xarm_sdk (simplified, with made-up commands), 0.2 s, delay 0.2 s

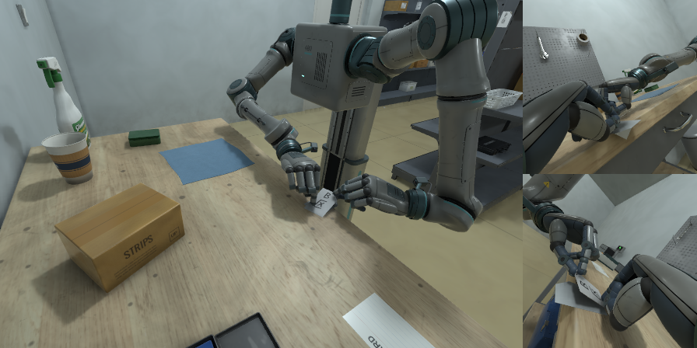R 402 363 19, 17 61 -77, 22 74 63, 0, tips 22 45 80, 20 40 115, 6 36 87, -9 31 78, -19 32 71. L 335 382 22, 43 -67 -60, -60 29 -75, 0, tips 22 -48 120, 21 -59 122, 6 -36 86, -9 -31 78, -20 -32 71. Camera 754 708 383, -45 -73 -52, -86 51 3
right.set_servo_cartesian([402.5, 363.4, 18.7, 140.6, -0.7, 163.7])
right.set_gripper_position(0)
right.move_thumb(21.5, 44.8, 79.9)
right.move_index(19.6, 40.0, 114.7)
right.move_middle(6.3, 36.5, 87.1)
right.move_ring(-8.8, 31.3, 78.2)
right.move_little(-19.4, 31.9, 70.7)
left.set_servo_cartesian([335.1, 382.1, 22.3, -129.0, -16.1, -134.5])
left.set_gripper_position(0)
left.move_thumb(21.7, -48.1, 119.6)
left.move_index(20.9, -59.1, 121.6)
left.move_middle(5.7, -36.0, 86.5)
left.move_ring(-9.1, -31.1, 78.4)
left.move_little(-19.6, -31.6, 70.7)

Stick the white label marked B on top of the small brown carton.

right.set_servo_cartesian([401.9, 362.8, 18.0, 140.6, -0.7, 163.7])
right.move_thumb(21.4, 44.5, 80.1)
right.move_index(17.5, 49.1, 119.6)
right.move_middle(6.2, 36.3, 87.7)
right.move_ring(-8.6, 31.7, 78.4)
right.move_little(-19.5, 31.7, 70.7)
left.set_servo_cartesian([337.9, 409.7, 22.6, -129.0, -16.1, -134.5])
left.move_thumb(21.3, -53.7, 117.0)
left.move_index(20.6, -53.0, 120.1)
left.move_ring(-9.1, -31.0, 78.2)
left.move_little(-19.3, -32.1, 71.4)
